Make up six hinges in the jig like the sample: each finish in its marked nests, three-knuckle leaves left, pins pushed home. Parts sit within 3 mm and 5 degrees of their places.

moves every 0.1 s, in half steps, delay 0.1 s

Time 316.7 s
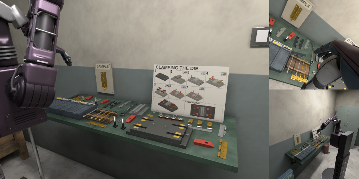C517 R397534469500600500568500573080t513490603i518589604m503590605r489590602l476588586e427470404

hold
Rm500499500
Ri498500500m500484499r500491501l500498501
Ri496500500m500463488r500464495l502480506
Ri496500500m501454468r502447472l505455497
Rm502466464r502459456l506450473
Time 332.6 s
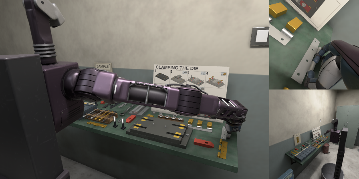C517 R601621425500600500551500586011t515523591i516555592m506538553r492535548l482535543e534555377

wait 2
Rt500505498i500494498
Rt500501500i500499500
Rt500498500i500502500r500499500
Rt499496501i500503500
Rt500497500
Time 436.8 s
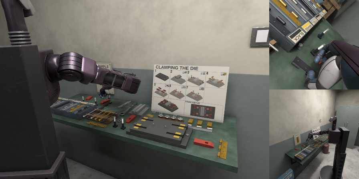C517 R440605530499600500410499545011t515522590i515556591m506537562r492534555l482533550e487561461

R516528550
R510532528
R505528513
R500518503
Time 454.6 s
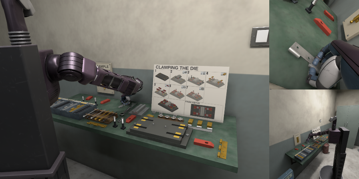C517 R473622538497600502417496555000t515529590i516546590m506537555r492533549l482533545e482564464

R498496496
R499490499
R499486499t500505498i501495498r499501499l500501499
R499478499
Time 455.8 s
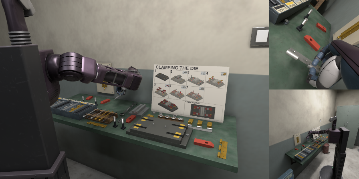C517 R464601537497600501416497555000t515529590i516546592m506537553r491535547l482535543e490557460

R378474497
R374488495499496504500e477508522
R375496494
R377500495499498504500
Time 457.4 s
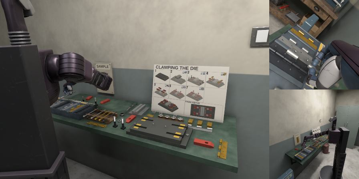C517 R370597534491599495413494549000t515529591i516546591m506537552r491536547l482535542e448563483

R391524495499498501500
R416530497
R443536497501498501500
R470534497
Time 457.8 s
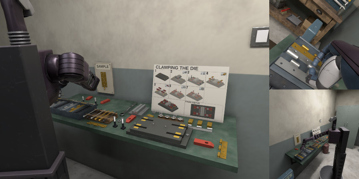C517 R351602533490599494413494548000t515529591i516546591m506537552r491536547l482535542e430563485

R487530496
R497518497500500500500
hold
hold
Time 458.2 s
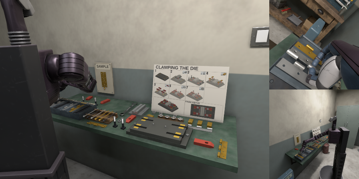C517 R349607533490599494412494547000t515529591i516546591m506537552r491536547l482535542e425565483

R499498499
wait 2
R499500499496496504500
R500504500492492509500
R500508500492492509500
R499508499495494506500
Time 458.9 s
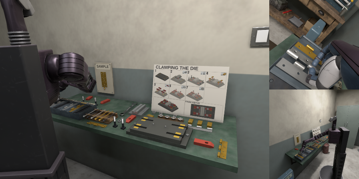C517 R348607533487599491411493546000t515529591i516546591m506537552r491536547l482535542e424565483

hold
hold
hold
hold
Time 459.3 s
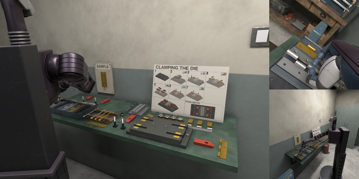C517 R348608533485598488410492543000t515529591i516546591m506537552r491536547l482535542e423565483

R500502500499500499500
R500504500
R500506500
R500506497
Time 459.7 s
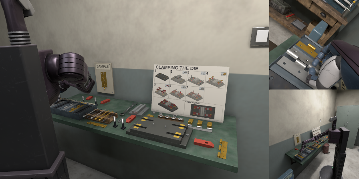C517 R349609534486598488410492543000t515529591i516545591m506537552r491536547l482535542e423565483

R500506497
R500506497
hold
hold
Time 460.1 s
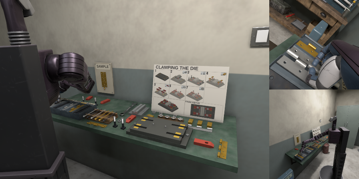C517 R348610533485598488410492543000t515529590i516545591m506537552r491536547l482535542e422565483

hold
R500502497t499504499
R500498497
R500494497
R500490497
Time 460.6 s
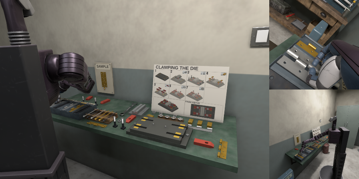C517 R349609533486598488410492543000t515529590i516546591m506537552r491536547l482535542e422565483

R499488499
R499486499
R499486499
R500486497
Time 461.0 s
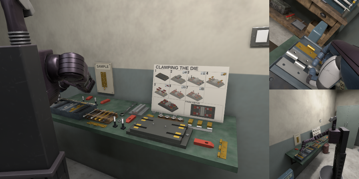C517 R348607533486598488410492544000t514529591i516546591m506537552r491536547l482535542e423565483

hold
hold
hold
R499502499496504502500
R500506497493506502500
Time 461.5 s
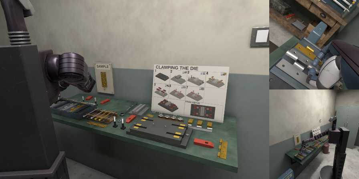C517 R349606533486598488410492543000t514529591i516546591m506537552r491536547l482535542e424564484

R498510496494506503500
R498510496
hold
hold
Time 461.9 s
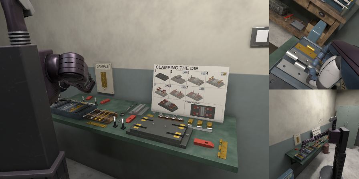C517 R348608533484598485412492547000t514529591i516546591m506537552r491536547l482535542e423565483

hold
R499502499
R499504499
R499506499
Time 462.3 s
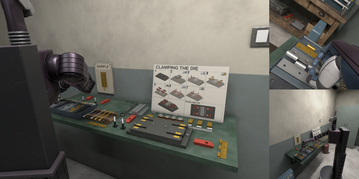C517 R348609533484598485412492547000t514529591i516546591m506537552r491536547l482535542e423565483

R500506497
R500504497
R500504497
hold
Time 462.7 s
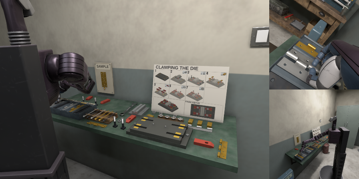C517 R348609533484598485412492547000t514529591i516546591m506537552r491536547l482535542e423566483

hold
hold
R499502499
hold
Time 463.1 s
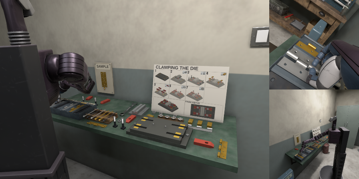C517 R348610533484598485412492547000t514529591i516546591m506537552r491536547l482535542e423566483

R500502497
R500504497
R500504497
R500504497e503492506
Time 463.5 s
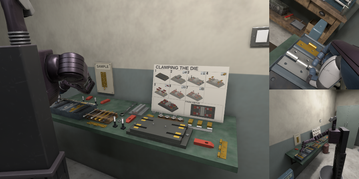C517 R348611533484598485412493547000t514529591i516546591m506537552r491536547l482535542e423566482

R499502499
hold
hold
hold
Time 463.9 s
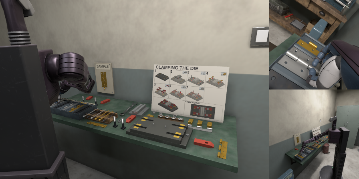C517 R348611533484598485412492547000t514528591i516545591m506537552r491536547l482535542e423565483

Rt501502499i501497498
Rt499500500i500499500
Rt500498500i500502500
Rt500496500i499505500
Rt499490499i498512500m500499502r500500501l500500501
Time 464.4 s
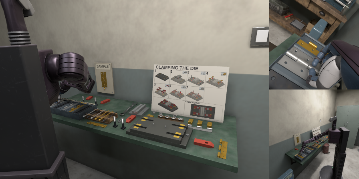C517 R348611533484598485412492547001t514527591i516546591m506537552r491536547l482535542e423565483

Rt500492501m500499505r500498505l500498504
Rt500496499i499507500m500500506r500499504l500499503
Rt500499500m500500505r500498503l501498503
R500498497m499500505r500500504l501499504
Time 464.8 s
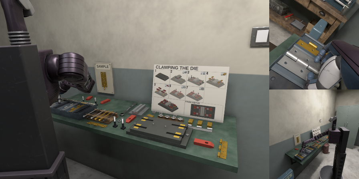C517 R348611533484598485412492547014t514520591i514557591m506536557r491534550l482533545e423565483

R500494497r500500504
R503488497
R506482497t500501500m500500501
R517478494501502499500r500500501l500500501
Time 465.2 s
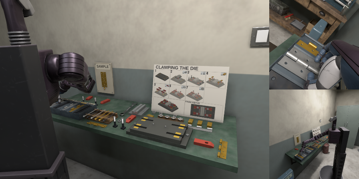C517 R349610533484598485412493547015t514519591i514558591m505536562r492534555l482532549e423565483

R529478489
R550482484501504499500
R573486477501508499500
R594490472501510496500
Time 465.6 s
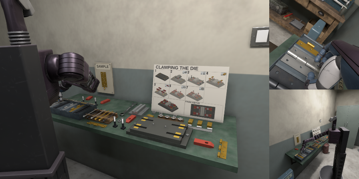C517 R354606532484598486412493548014t514520591i514558591m505536562r492534555l482532550e431565484

R608492466501512496500
R616496462501514496500
R623498461501516496500
R622498462503516494500e617494450
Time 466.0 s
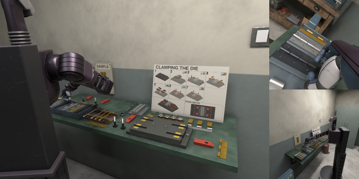C517 R374605526486598489417494555014t514520591i514558591m505536562r492534555l482532550e453568479

R620498464503516494500
R619500462503516494500
R622500462501516496500
R622500462503514494500
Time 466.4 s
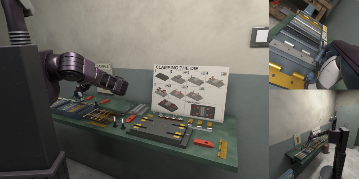C517 R397605520488599493423495564014t514520591i514558591m505536562r492534555l482532550e474567469

R620500464503514494500
R620500464501514493500
R619498465500516494500
R619498465500516494500
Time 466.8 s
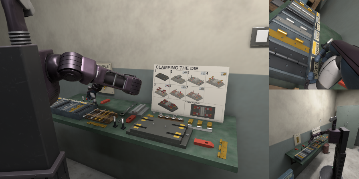C517 R421605513491599496429496571014t514520591i514558591m505536562r492534555l482532550e491562454

R620500464503516494500
R620500464503516494500
R619498465501516493500
R619498465501516493500
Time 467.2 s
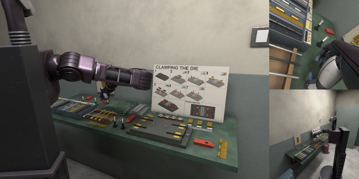C517 R445605507493600498437497578014t514520591i514558591m505536562r492534555l482532550e503551439

R619500465501516493500
R616500465500516494500
R612500467500514494500
R599500472501512496500
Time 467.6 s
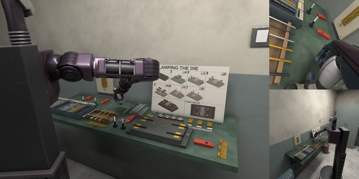C517 R468605501497600499446499584014t514520591i514558591m505536562r492534555l482532550e509537426

R578500477501508496500
R557498485500506497500
R541498488
R525500493499502499500
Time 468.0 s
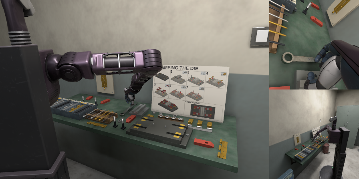C517 R485605496500600500451500587014t514520591i514558591m505536562r492534555l482532550e510528421

R511500497
R501500499
hold
hold
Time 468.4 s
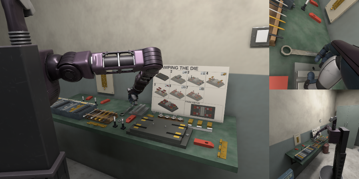C517 R488605495500600500452500588014t514520591i514558591m505536562r492534555l482532550e510527420

hold
hold
R496500502
hold
R494500500
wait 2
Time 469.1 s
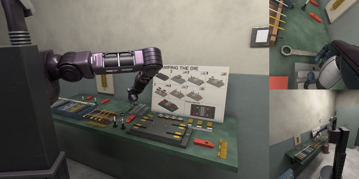C517 R488605495500600500452500588014t514520591i514558591m505536562r492534555l482532550e510527420

hold
B500500499
B499497492
B497491478
R500500500 B495484461
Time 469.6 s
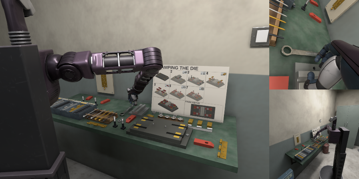C517 R489605495500600499453501588014t514520591i514558591m505536562r492534555l482532550e511527419

B492479446
B490475436
B489472428
B489471427
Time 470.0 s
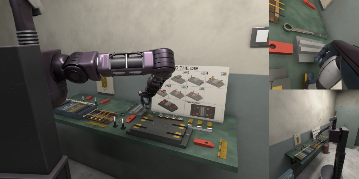C517 R510605477500600499466501594014t514520591i514558591m505536562r492534555l482532550e521527399

B490472429
B491474435
B492478445
B494484458
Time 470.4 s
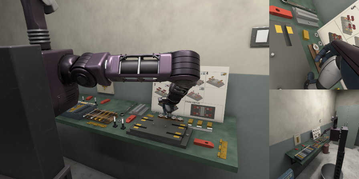C517 R536605447500600500485500599014t514520591i514558591m505536562r492534555l482532550e530527369

B496490474
hold
hold
hold
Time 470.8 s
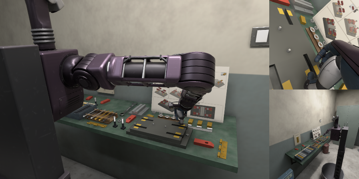C517 R544605433500600500494500600014t514520591i514558591m505536562r492534555l482532550e532527356

hold
hold
hold
hold
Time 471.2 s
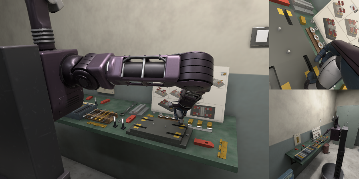C517 R544605434500600500494500600014t514520591i514558591m505536562r492534555l482532550e532527356

hold
R503500497500502500500t500497500i500503500
R508500491500504500500
R518500484500506500500
R522498479500510500500
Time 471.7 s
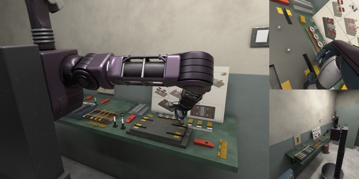C517 R545605433500600500495500600017t514518591i514561591m505536562r492534555l482532550e532526356

R534498472500516500500
R545498460500522500500
R560500446500528500500
R574500435499534499500
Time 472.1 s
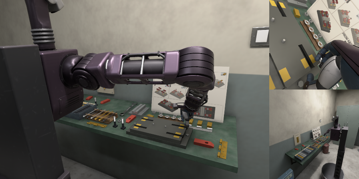C517 R551605428499600500504500600018t514517591i514561591m505536562r492534555l482532550e531523354

R585500428499540499500
R586502427501540499500
R582508429501540499500
R572514436500536500500
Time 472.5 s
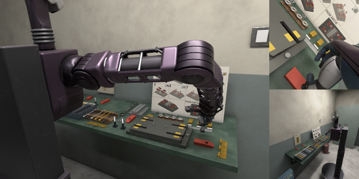C517 R567605415500600500528500596018t514517591i514561591m505536562r492534555l482532550e529521351

R556522451499528499500
R540526466499520499500
R523528481499514499500
R512524490499510499500
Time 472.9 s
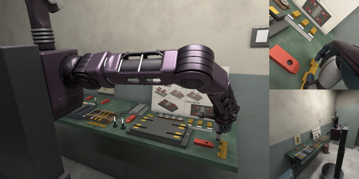C517 R579609404500600500546500589018t514517591i514561591m505536562r492534555l482532550e529523350

R503516497
hold
hold
hold
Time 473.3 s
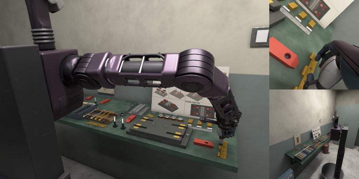C517 R580612403500600500550500587018t514517591i514561591m505536562r492534555l482532550e530525351

hold
hold
R499498501
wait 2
R500506503
R500514503
R500522506
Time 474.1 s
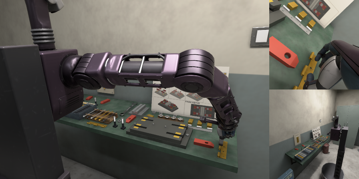C517 R581613403500600500550500586018t514517591i514561591m505536562r492534555l482532550e530526351

R500526506
R499528504
R499524501
R499518501
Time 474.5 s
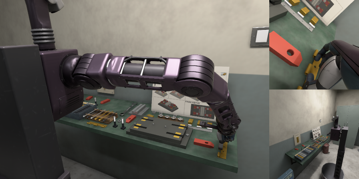C517 R581618403500600500550500587018t514517591i514561591m505536562r492534555l482532550e531529353

R499512501
R497510503
R497508503
hold
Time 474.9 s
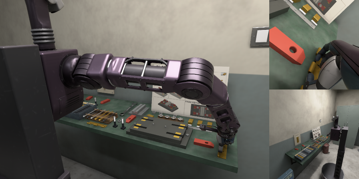C517 R581621403500600500550500587019t514517591i514561591m505536562r492534555l482532550e532531355

R497502500501500501500
hold
hold
hold
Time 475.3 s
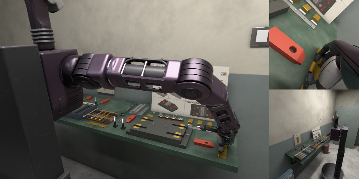C517 R581621403500600500550500586018t514518590i514561591m505536562r492534555l482532550e532532355

R496502504
hold
hold
Rt501502500i500498500
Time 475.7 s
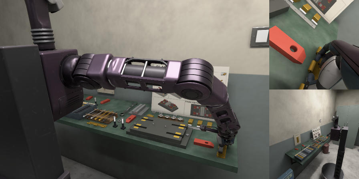C517 R581622403499600500550500586018t513518590i514561591m505536562r492534555l482532550e532532355

Rt501505500i500496501
Ri500496501
Ri501495500
Ri501495500
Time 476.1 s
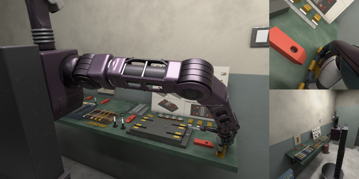C517 R581622403500600501550500587012t514522591i514557592m505536562r492534555l482532550e532532355

Rt500499500i500499500
Rt500502499i500496498m500500499r500500499l500501499
Rt501507497i501493496m500500497r500500497l501500498
Rt501509496i502491495l501500498
R496496502t501508497i501493497m500500497r500500498l501500498
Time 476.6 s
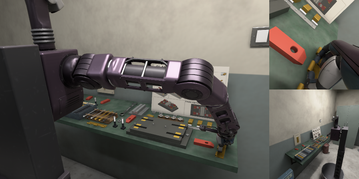C517 R581622403500600501550500587010t514522590i515554591m505536561r492534554l482533549e532532355

R497492503t501506499i501494499m500500497r500500498l501500498
R500492503t500504500i500495500r500500498l500500498
R504494504t500504500m500500497r500500498l500500498
R506498505t499498503i499500504m500500506r500500504l500500504
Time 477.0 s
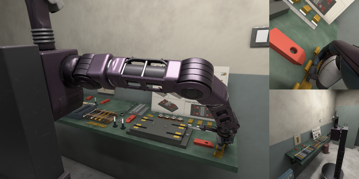C517 R581621403500600501550500586000t515532587i516545588m505536557r492534551l483533547e532531355

Rt499501503i499500504l500500504
Rt500502502i500498502m500501505
Rt500504501
Rt500501499i500499499
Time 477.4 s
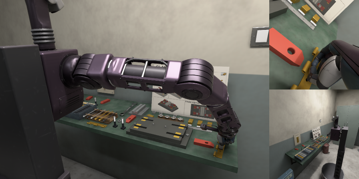C517 R582621404499600501550500587000t514533590i516544592m505536562r492534555l482533550e532532355

Rt501505497i501495497m500500499r500500499l500500499
Rt501502498i501497498m500500497r500500497l500500498
Rt500502499
Rm500500497r500500498l501500498
Rr500501498l501501498
Rr500500499e500504500
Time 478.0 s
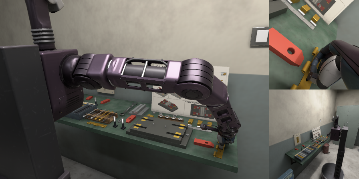C517 R582621404500600501550500587000t515534590i516543591m505537559r492534553l482533548e532532355

R497494503t500498500i499502500l500501500
R497490503t500491502i499510501m500500503r500500502l500500501
R497486503499500499500t500487501i498516500m500500502r500501503l500500502
R496484502497500497500t499487500i498515500m500500502
